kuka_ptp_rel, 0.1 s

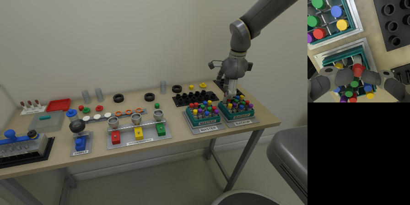R joints -44 15 -29 126 -3 47 18, 455 123 97, 1 -2 -100, 93 -36 1, 10, tips 0 -20 158, 30 100 173, 0 14 160, -30 101 174. Torso joints 721. Base. Camera -103 547 554, 77 -12 -62, -18 -98 -4

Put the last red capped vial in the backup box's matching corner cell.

PTP_REL {A1 0.45, A2 0.96, A3 0.49, A4 0.26, A5 1.14, A6 -1.34, A7 -0.22}
GRIP(0.0)
